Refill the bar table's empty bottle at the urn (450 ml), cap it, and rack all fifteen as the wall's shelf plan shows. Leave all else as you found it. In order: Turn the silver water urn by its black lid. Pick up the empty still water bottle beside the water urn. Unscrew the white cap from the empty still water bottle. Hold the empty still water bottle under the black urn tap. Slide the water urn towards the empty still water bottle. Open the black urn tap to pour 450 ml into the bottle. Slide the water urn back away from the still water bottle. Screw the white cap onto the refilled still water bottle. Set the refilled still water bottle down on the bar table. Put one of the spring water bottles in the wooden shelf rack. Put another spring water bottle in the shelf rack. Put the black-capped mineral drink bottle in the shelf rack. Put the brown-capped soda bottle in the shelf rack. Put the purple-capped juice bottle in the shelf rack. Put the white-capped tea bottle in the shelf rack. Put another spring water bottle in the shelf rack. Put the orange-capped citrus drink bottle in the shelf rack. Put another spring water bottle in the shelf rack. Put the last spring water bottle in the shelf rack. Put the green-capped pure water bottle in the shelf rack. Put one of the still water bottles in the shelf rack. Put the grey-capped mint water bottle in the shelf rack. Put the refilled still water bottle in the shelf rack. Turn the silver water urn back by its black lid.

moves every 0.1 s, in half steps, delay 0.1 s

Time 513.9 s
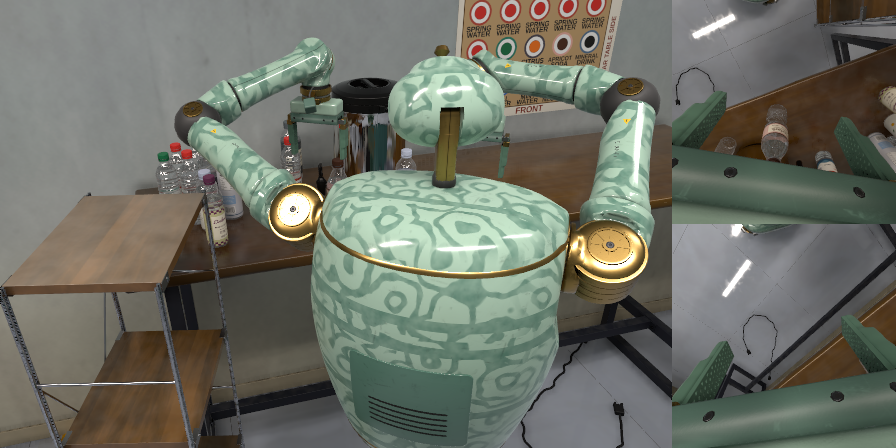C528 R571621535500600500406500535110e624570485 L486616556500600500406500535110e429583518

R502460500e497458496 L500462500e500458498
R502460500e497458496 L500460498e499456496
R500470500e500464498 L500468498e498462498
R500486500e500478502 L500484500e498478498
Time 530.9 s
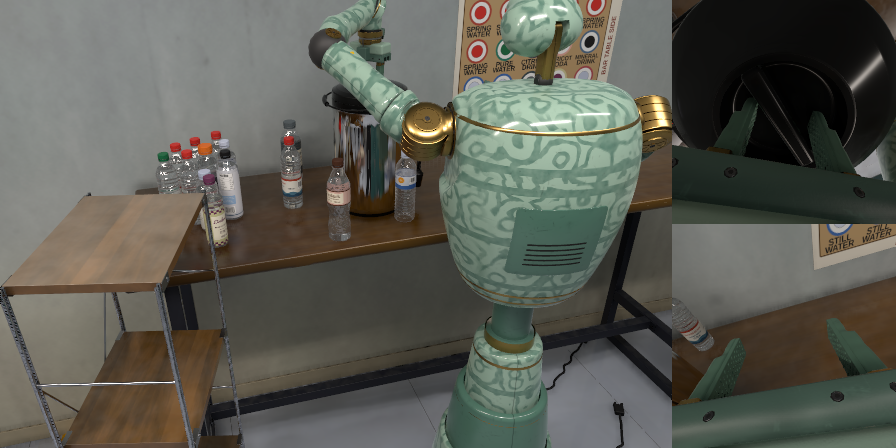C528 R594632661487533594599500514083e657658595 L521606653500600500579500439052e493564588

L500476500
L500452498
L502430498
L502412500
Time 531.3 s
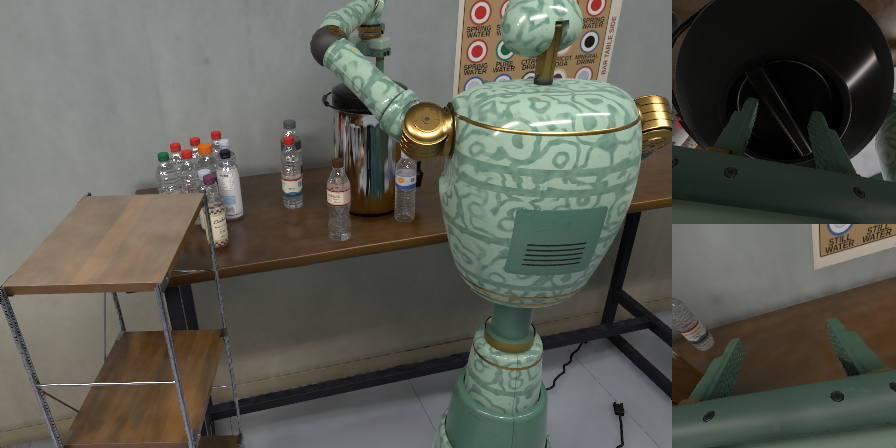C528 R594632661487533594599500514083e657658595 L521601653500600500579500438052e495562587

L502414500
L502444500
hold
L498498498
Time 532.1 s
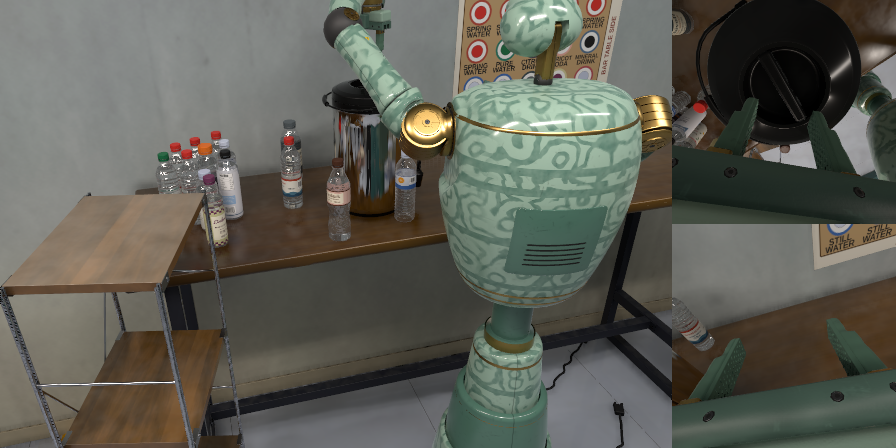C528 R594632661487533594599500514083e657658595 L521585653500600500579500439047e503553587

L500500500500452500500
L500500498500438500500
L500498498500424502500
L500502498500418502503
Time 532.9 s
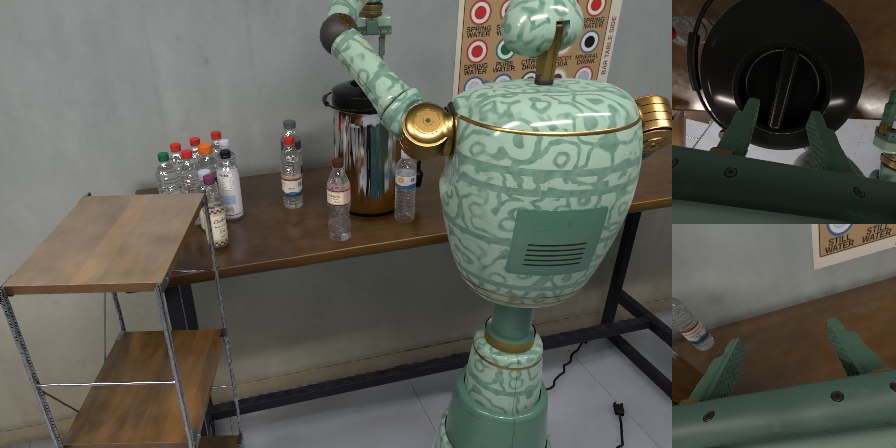C528 R594632661487533594599500514083e657658595 L521590652500600500600500507049e499557588

L499566496
L502552498
L502530498
L500512498
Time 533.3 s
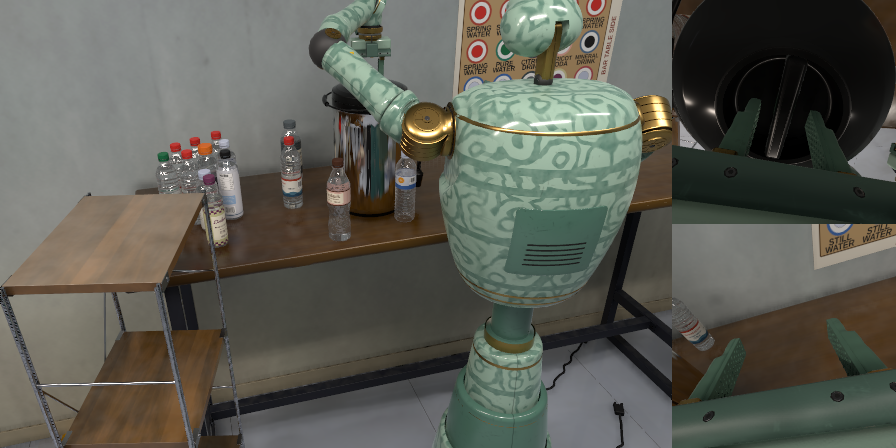C528 R594632661487533594599500514083e657658595 L521605652500600500600500507044e493566588

hold
L500500500
L502498500500500500464
hold
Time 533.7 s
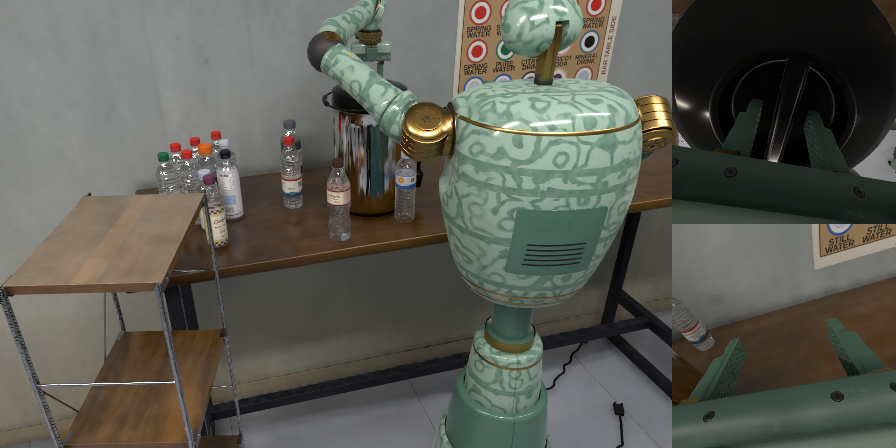C528 R594632661487533594599500514083e657658595 L521606652500600500600500507029e493566588

hold
hold
L502498500500506500500
L502498500500526500500
L502498500500550500500
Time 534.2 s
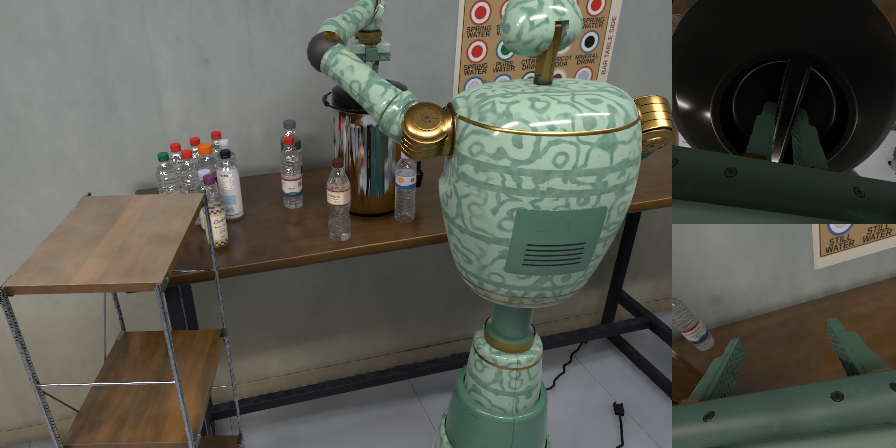C528 R594632661487533594599500514083e657658595 L521606652500600500600500506018e493566588

L502498498500564500500
L504498497500564498500
L504498497500564498500
L502498498500562500500
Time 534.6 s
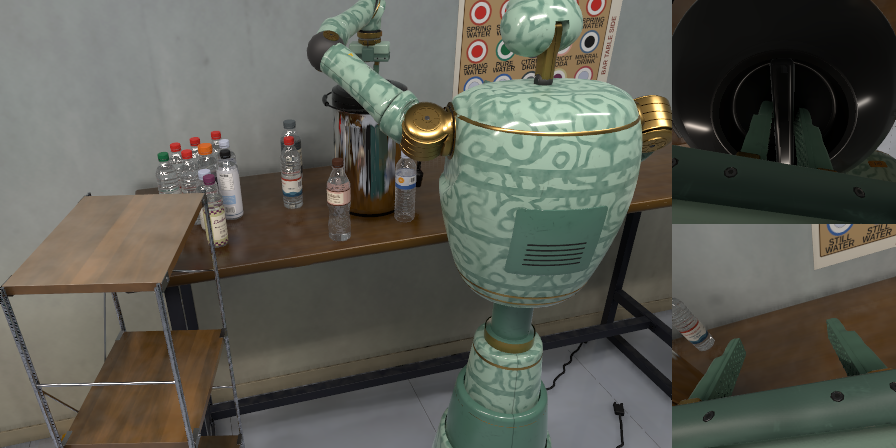C528 R594632661487533594599500514083e657658595 L521606652501600500596500472024e492566587

L502498500500556500500
L502498500500544500500
L504498499500532500500
L504498499500524500500
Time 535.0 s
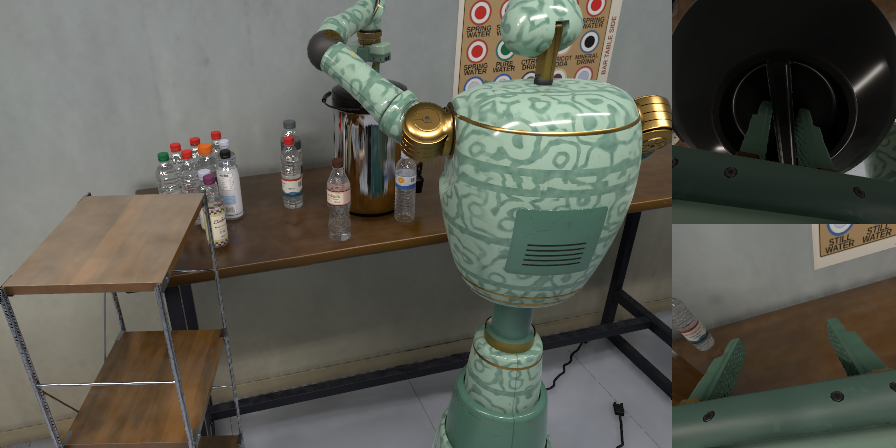C528 R594632661487533594599500514083e657658595 L521606652500600500584500445024e493565587

hold
L504498497500518500527
hold
L502498498500514500500
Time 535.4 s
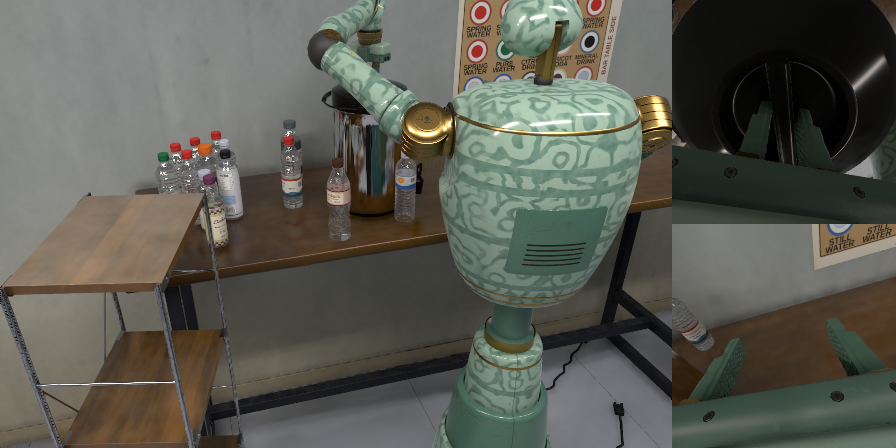C528 R594632661487533594599500514083e657658595 L521606652500600500581500442046e493565588

hold
hold
L500490500
L500476500
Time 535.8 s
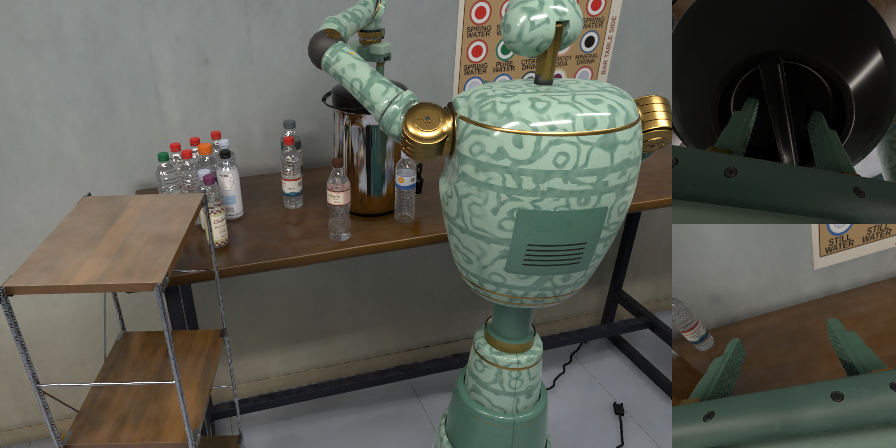C528 R594632661487533594599500514083e657658595 L521606652500600500579500438052e493564587

L502452498
L502430498
L502414500
L502414500
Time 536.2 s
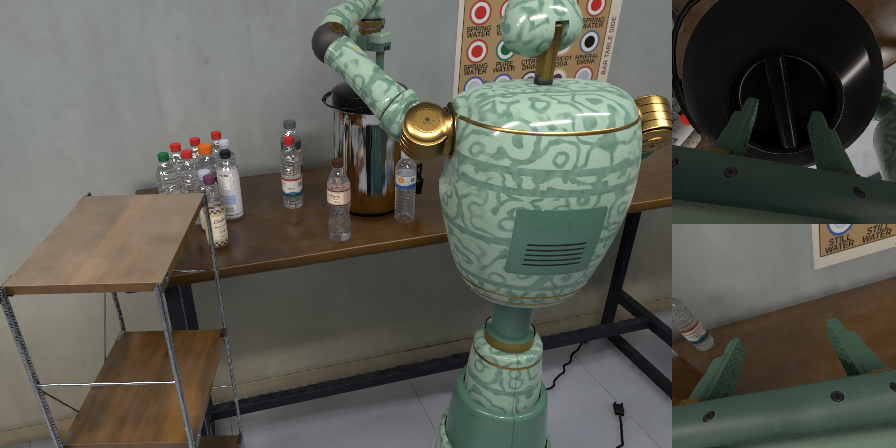C528 R594632661487533594599500514083e657658595 L521594652500600500579500438052e499557587

L502444500
hold
L498498498
hold
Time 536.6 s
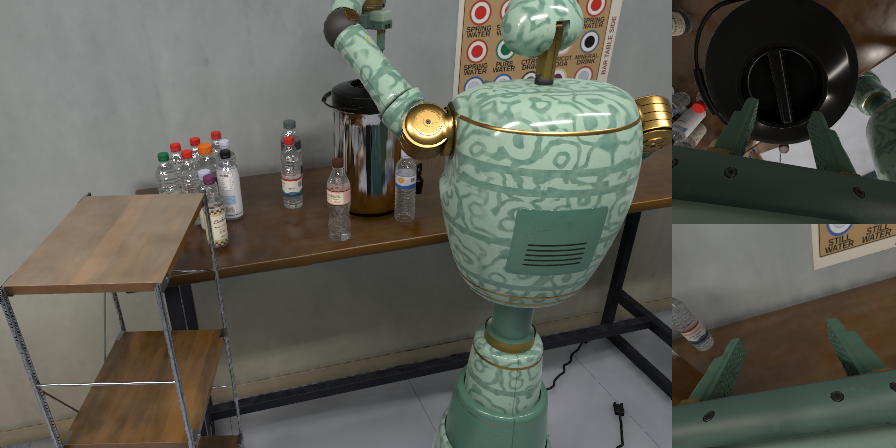C528 R594632661487533594599500514083e657658595 L521585652500600500579500438052e502553587

hold
B499497506
B496492516
B494486528
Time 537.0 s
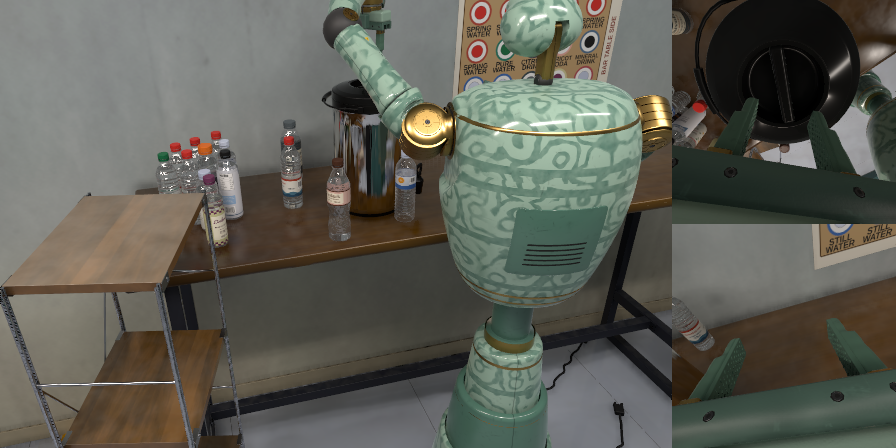C528 R593632661486533593599500515083e657658595 L520585651500600500579500439052e503553584

B492480539
B490475549
B488471559
B487467566
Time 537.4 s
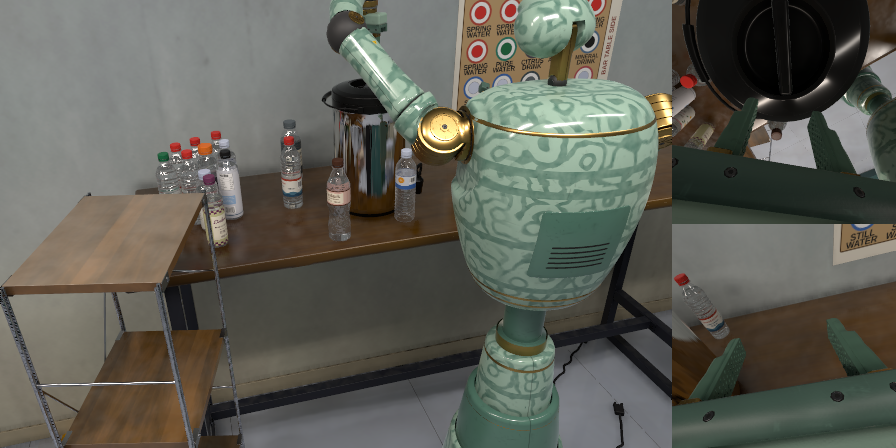C528 R587632655474533591596500527083e658658598 L516585636500600500586500450052e507553565

B486464572
B485461577
B485460579
B485459580
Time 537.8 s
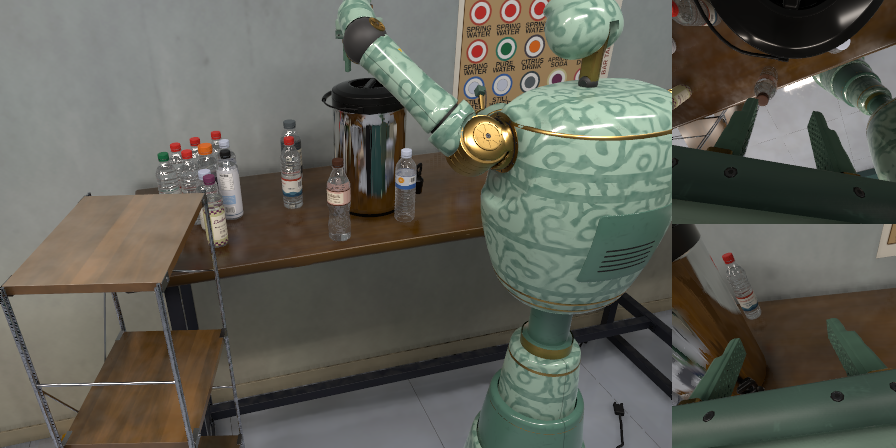C528 R578632645458533584589500545083e659658602 L512585613500600500594500467052e515553545

L502500502 B485460579
B485462576
B486464571
B487467564
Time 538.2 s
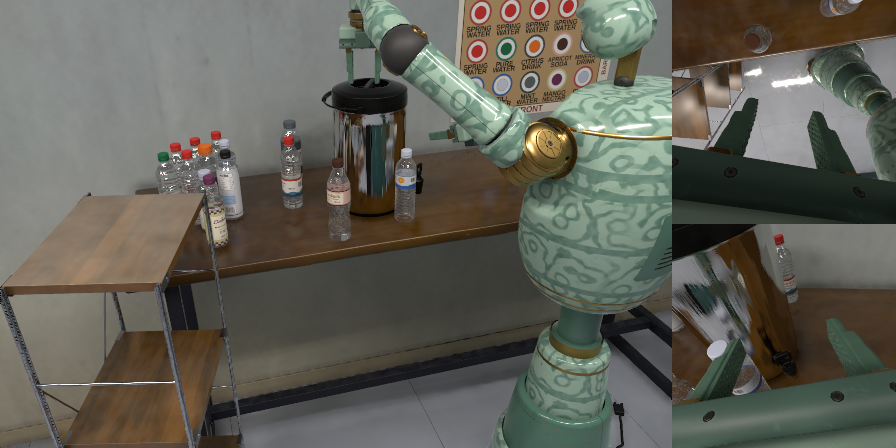C528 R570632628437533571575500566083e659658608 L515585580500600500600500492052e538553513

B489472556
B490477547
B492482536
B495488525
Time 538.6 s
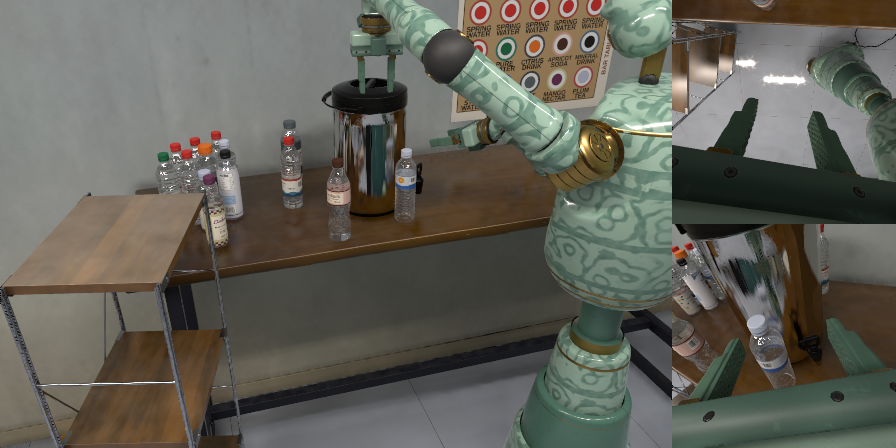C528 R568632618427533560563500577083e659658611 L521585562500600500600500508052e552553500

B497494513
hold
hold
hold
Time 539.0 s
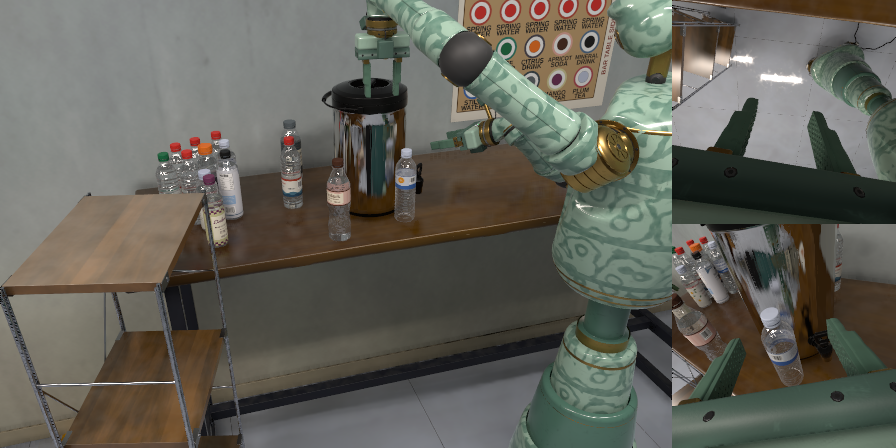C528 R567632615425533557561500579083e659658612 L522585557500600500599500511052e554553498

hold
R500502498
R485514492500502502500
R467528487502504502500
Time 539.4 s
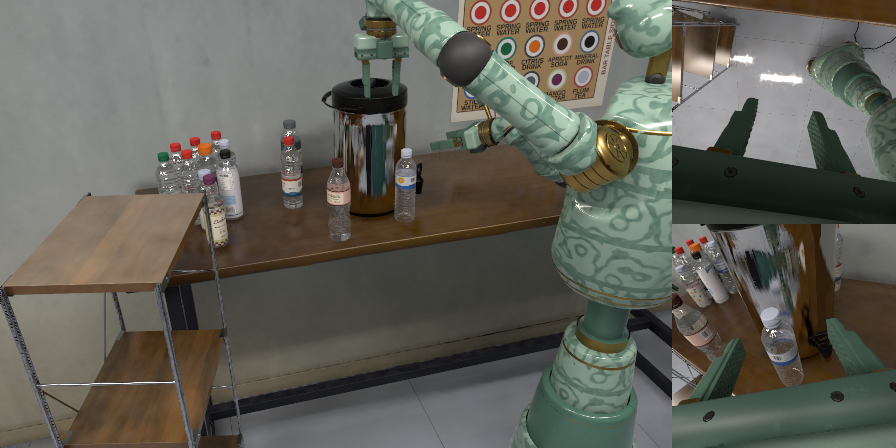C528 R567632615425533558561500579083e658657611 L522585558500600500599500511052e554553498

R461532486502506502500
R467530487
R483518493500502502500
hold
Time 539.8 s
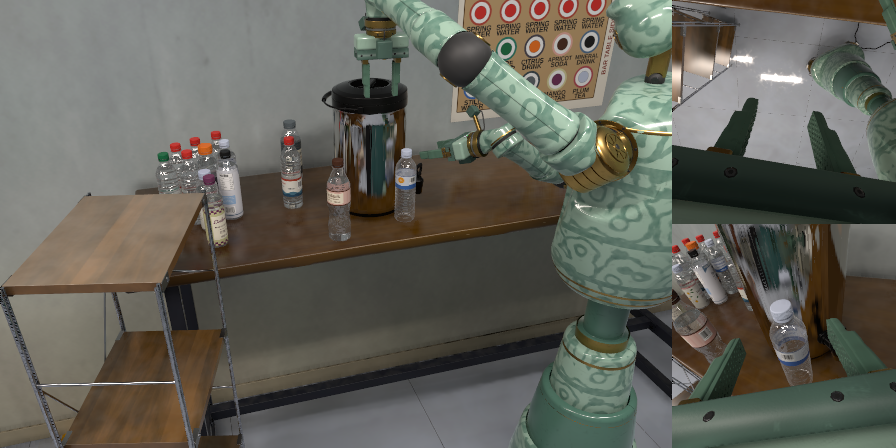C528 R559639612427531560564500577083e655656609 L521585557500600500599500511052e554553498

hold
hold
R489518508
R479538520500500500497
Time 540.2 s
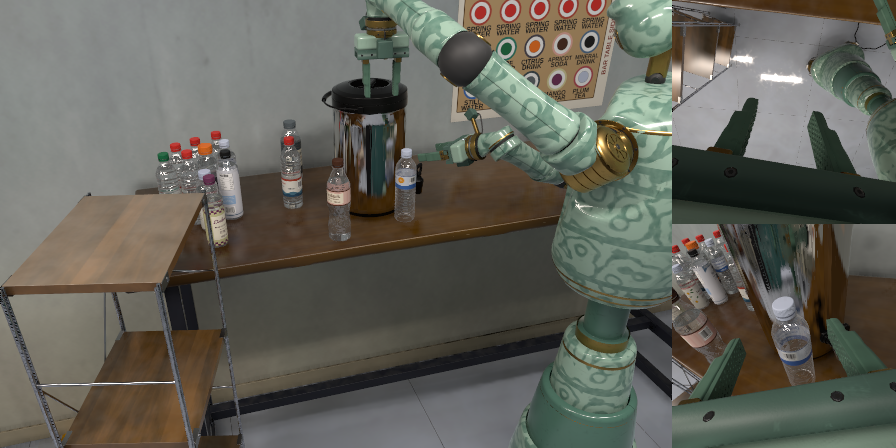C528 R559639612427531561564500577083e655656610 L522585558500600500599500511052e554553498

R471554531
R465562536
R463562536
R463552534500500500497
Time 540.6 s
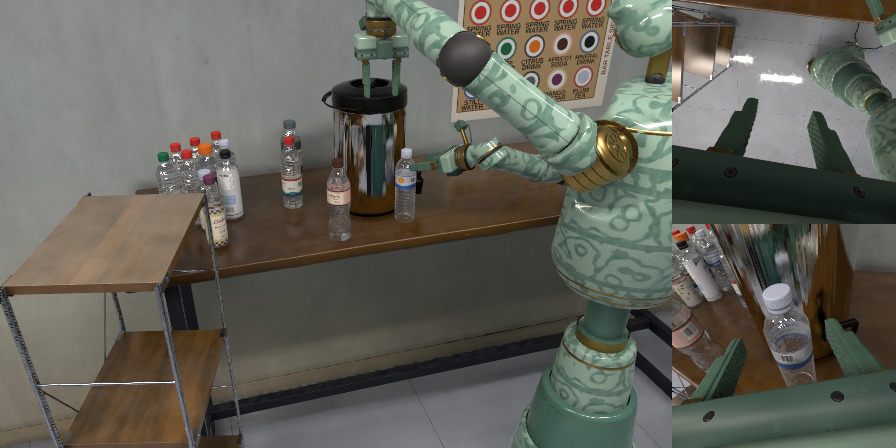C528 R553649618427531561564500577080e656655613 L522585558500600500599500511052e554553498

R463542533500500500496
R462536531
R466528530500498500497
R472522525
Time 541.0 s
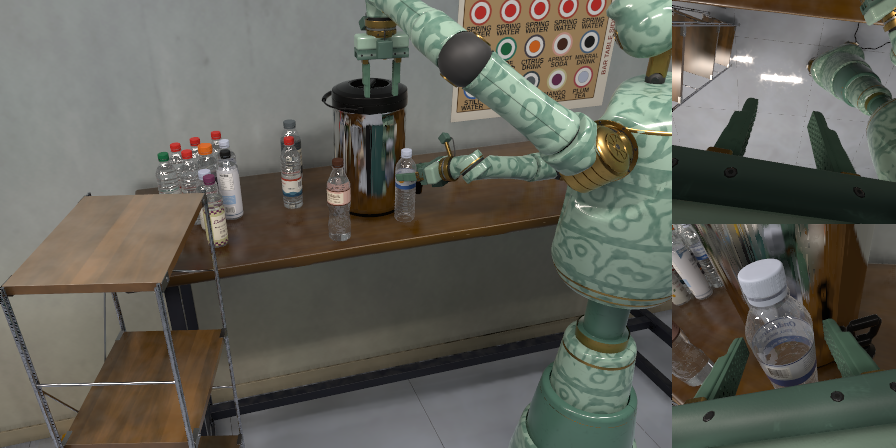C528 R543660626427531561564500577073e652650614 L522585557500600500599500511052e554553498

R484512513
hold
hold
R502498500500500500497
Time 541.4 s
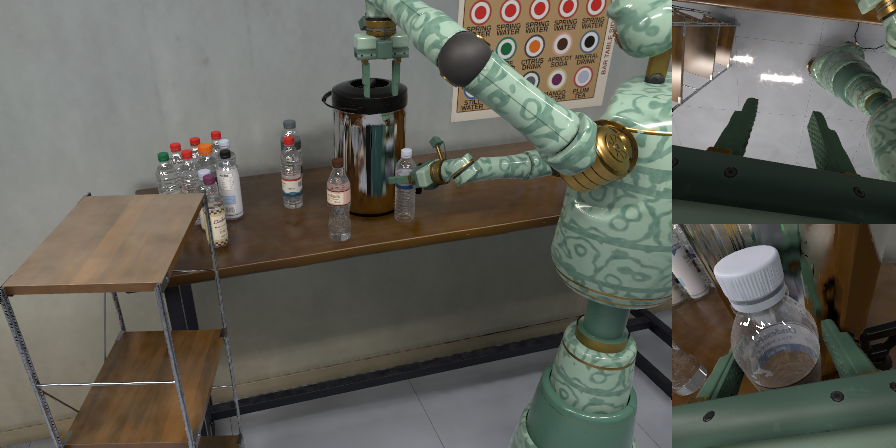C528 R540662629427531561564500577073e651649614 L522585558500600500599500511052e554553498

R502498502500500500496
hold
R500500500500500500497
hold
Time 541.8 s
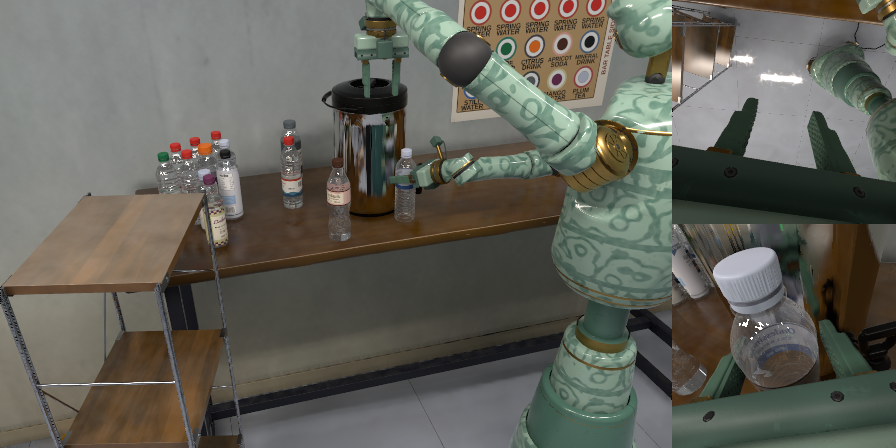C528 R541662629427531561564500577066e651649614 L522585558500600500599500511052e554553498

R500498498500500500497
hold
R502498500500500500497
hold
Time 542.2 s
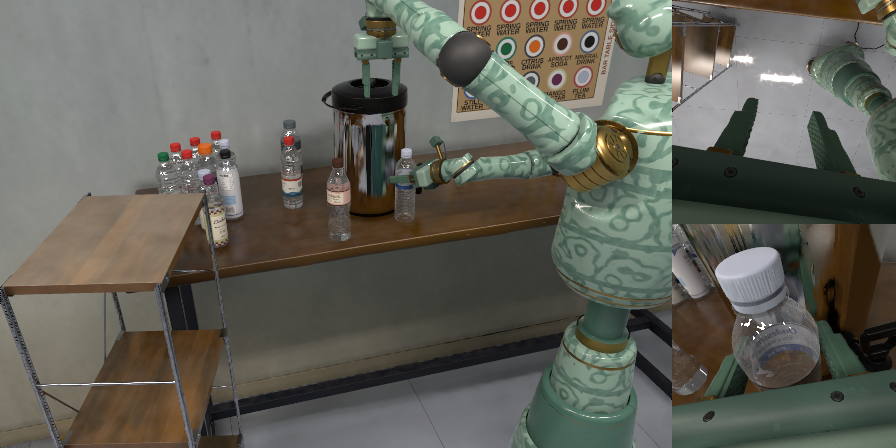C528 R540662629427531561564500577060e650649614 L522585558500600500599500511052e554553498

R502500500500500500497
hold
hold
R500500500500500500497
hold
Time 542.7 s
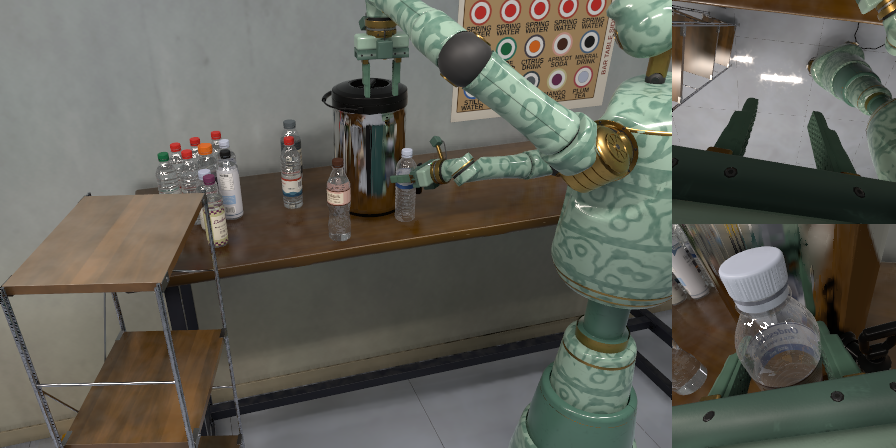C528 R540662629427531561564500577058e651649614 L522585558500600500599500511052e554553498

hold
hold
R513480492500496500500 L517508515494514503500
R530460483500492500500 L536516533488530504500
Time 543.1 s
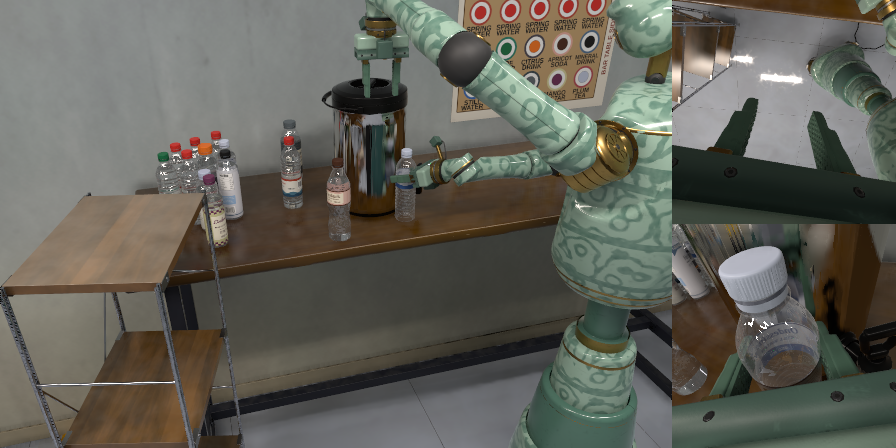C528 R541661628426531560563500578056e651649615 L523586558499600499600501507052e554553499

R561458476500484500500 L557524549483542507500
R591468475498480500500 L567530560479552508500
R613482485498480500500 L574532565479558508500
R623496498500484500500 L574532565483560505500
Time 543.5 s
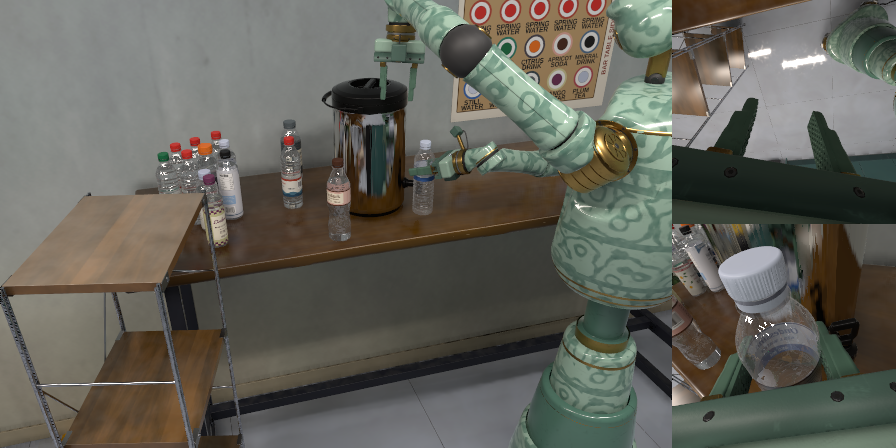C528 R555654623420531551554500584056e661653621 L533591569493599487597504476052e557552507

R626504503500486500500 L573534563488560502500
R626506503500486500500 L573532563491560497500
R624506504500486500500 L577530560497560492500
R620508504500488500500 L579528560502560486503
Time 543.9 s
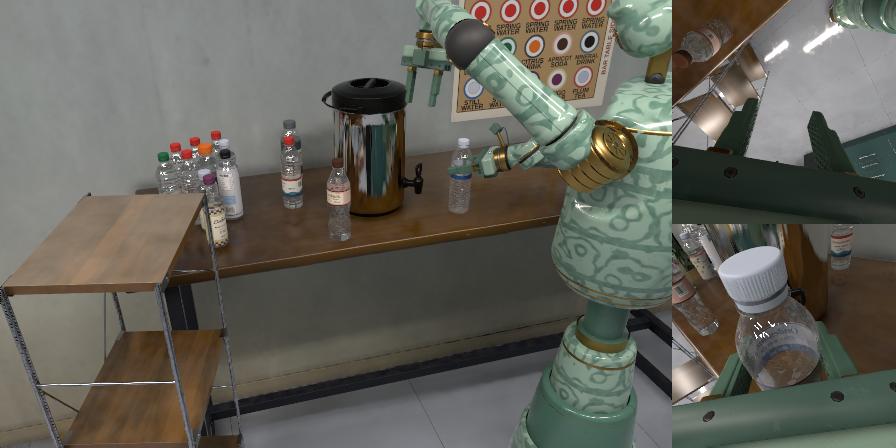C528 R585655624414531541543500590056e694656635 L551599585485598484573500432052e562552522

R602516501500488500500 L581528558505560481500
R575526498500486500500 L580526554507560479500
R544532497500490500500 L578528552507560479500
R520532497 L575528550505562479500
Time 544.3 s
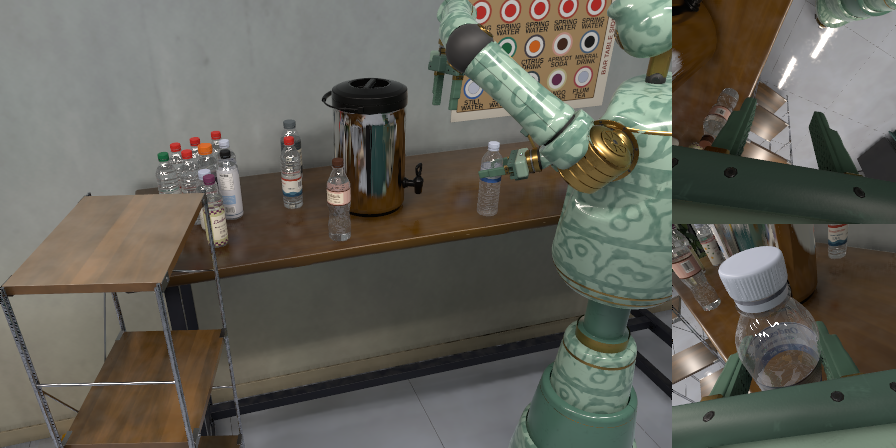C528 R602660624411531534535500594056e715651639 L568605597493599492536495407055e563556530

R506520499 L573528547505562481500
L572528545506562485500
L570530541504562489500
L565530540505562491500
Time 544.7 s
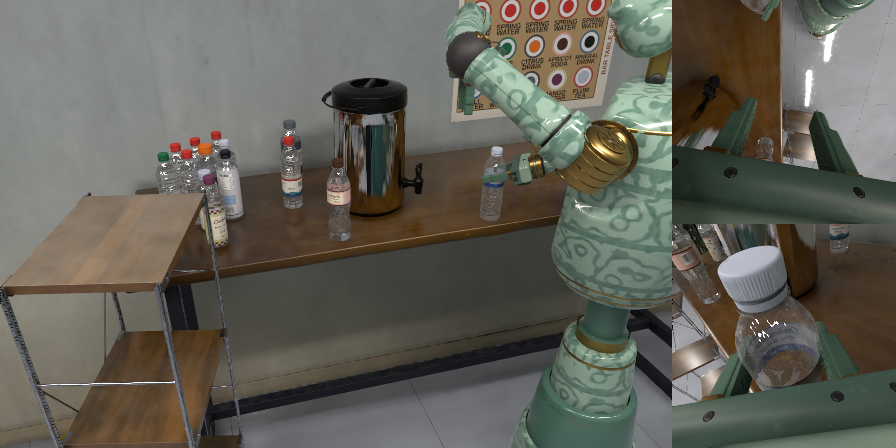C528 R602662624411531533535500594056e716651638 L582610605500600496495496400055e565560537

L561530539503564495500
L558530535504564497500
L558532533504564499500
L558532531504564499500
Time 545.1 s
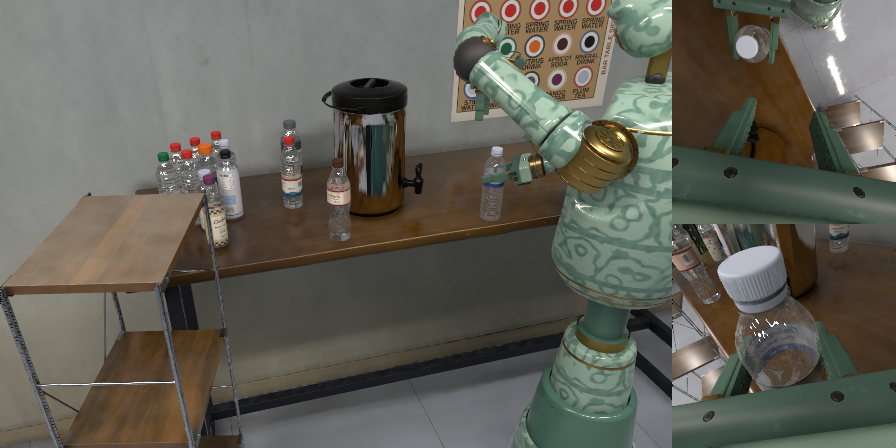C528 R602662624411531533535500594056e716651638 L595617614501600497450498413055e571564546

L556532531504562499500
L552528530504556499500
L540524524504546499500
L529516515502532500500
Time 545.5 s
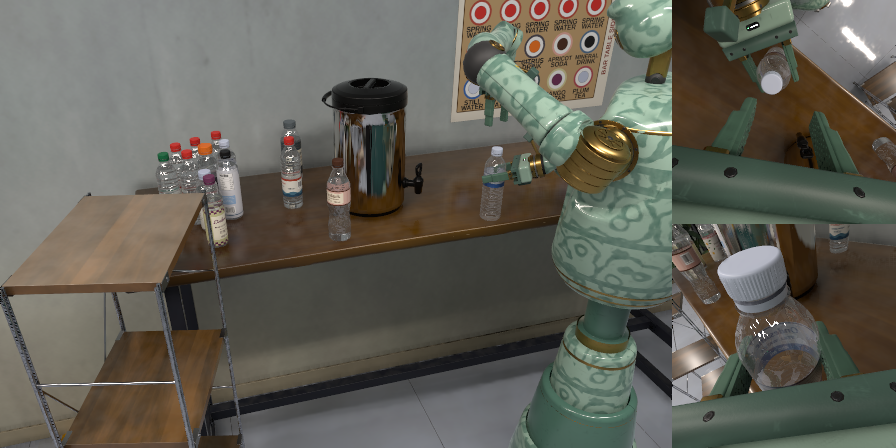C528 R603662624411531533535501594056e716651638 L607624621500600499416500446055e579568555

L515508508502516500500
L505502503502506500500
hold
hold
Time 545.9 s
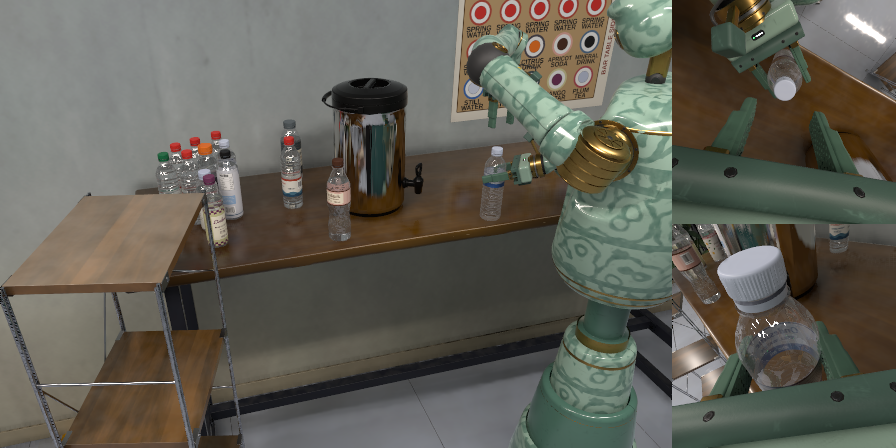C528 R603662624411531533535500594056e716651638 L609625622500600500412500453055e580569556

L500522498
L500546498500500500495
L500564498
L500570500500500500496
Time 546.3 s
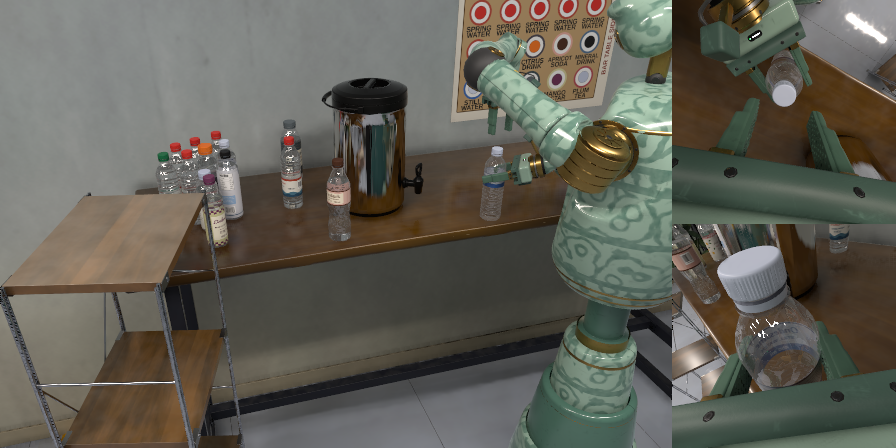C528 R603662624411531533535500594056e716651638 L609633622500600500412500453050e578573557

L502564500
L502548500
L502526500
L500510500
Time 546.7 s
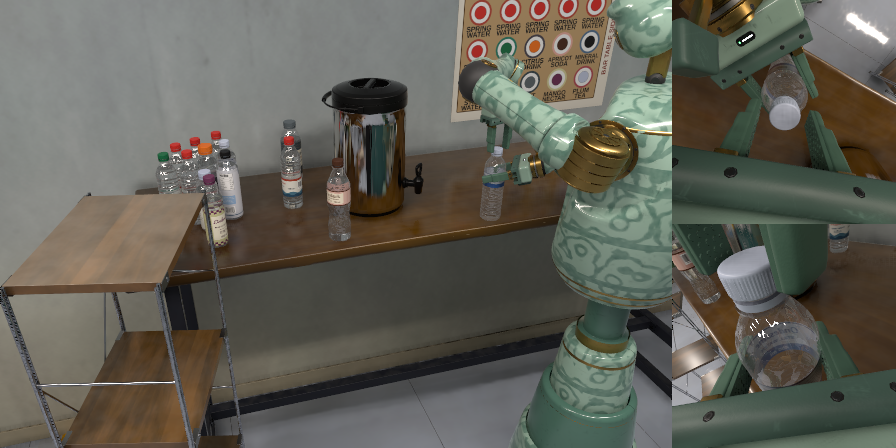C528 R602662624411531533535500594056e716651638 L609644622500600500412500453046e577579558

hold
hold
L500500500500500500474
hold
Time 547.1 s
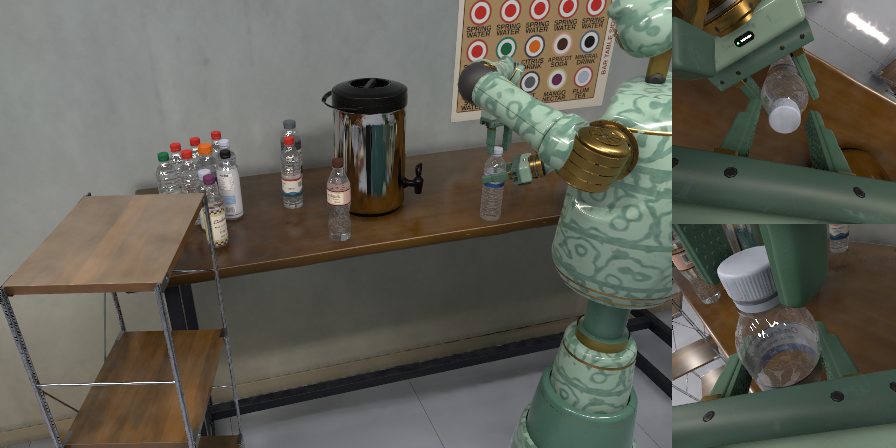C528 R603662624411531533535500594056e716651638 L609644622500600500412500453046e576579558

hold
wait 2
L500506500
L500512500
hold
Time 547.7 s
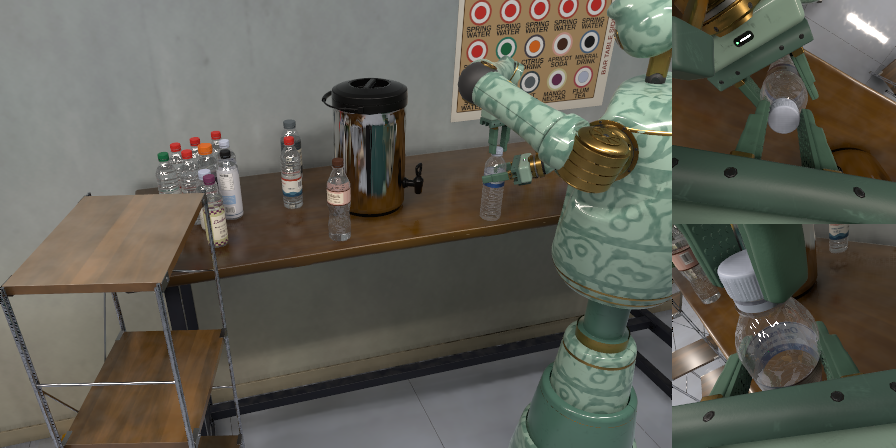C528 R603662624411531533535500594056e716651638 L609645622500600500412500453029e576580558

L500512500500498500500
L500512502500488500500
L500512502498476500500
R498502502500500500500 L500512502498466500500e498514502
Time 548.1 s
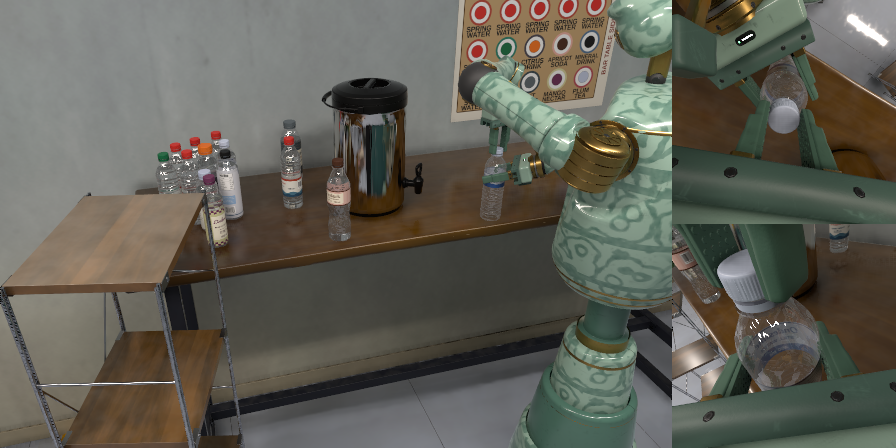C528 R603662624411531533535500594057e716651639 L609645621500600500415500447029e577580558

L500512500500460500500e494516501
L498512500500452500500
L496512501500442500500
L496512501500428502500
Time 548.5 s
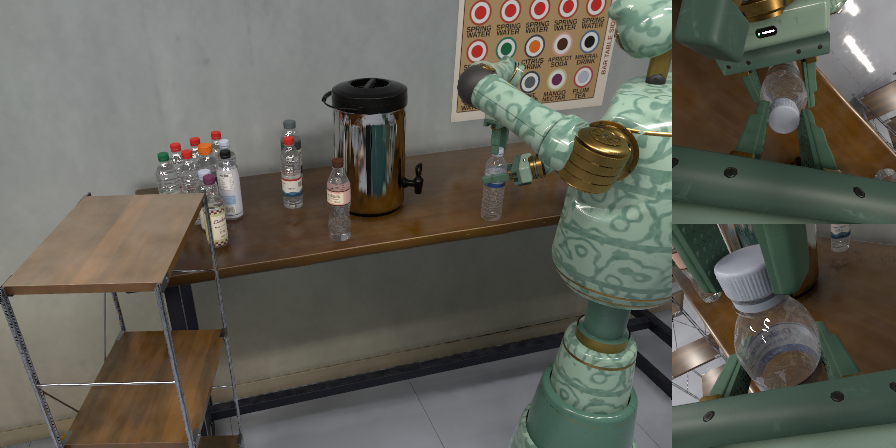C528 R603663624411531533534500594056e716651639 L609645622501600501437501422029e576581558

L498512500498416502500
R500498498500502500497 L498512498498406500500
L498512498498398500500
R500498500500502500508 L498512498498400500500
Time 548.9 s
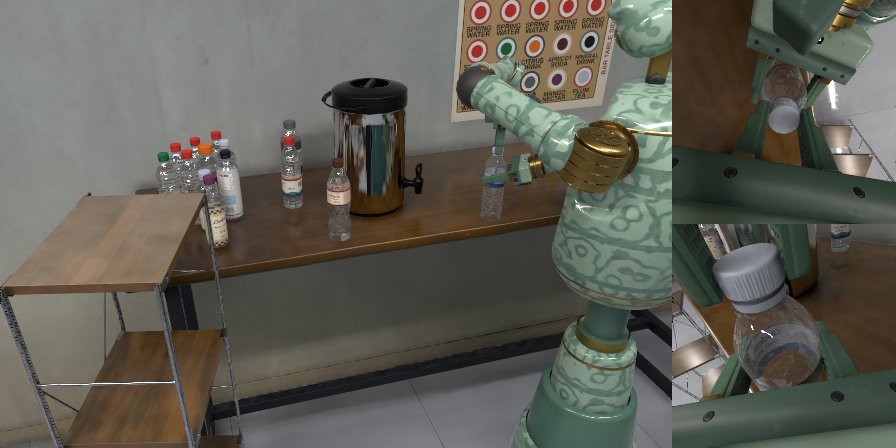C528 R602663624411531532534500594056e716651639 L609645622500600501488501401029e576582558

R500498500500502500508 L498512498498410500500
L498510498498432500500
L498506498498450500500
L498502498498460500500e498510502
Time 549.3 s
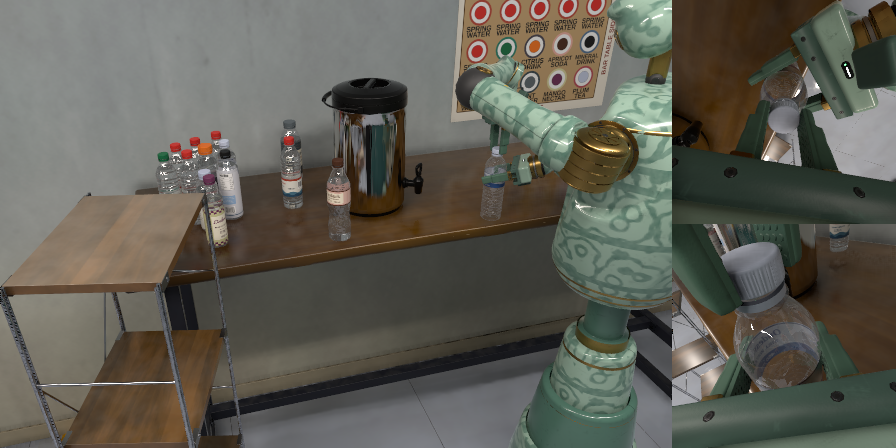C528 R602663624411531533535500594056e716651639 L609644622500600501544501410029e575583558

L500498498498458500500
L500498498498442500500
L500498498498422500500
R502500500 L500500498498408502500
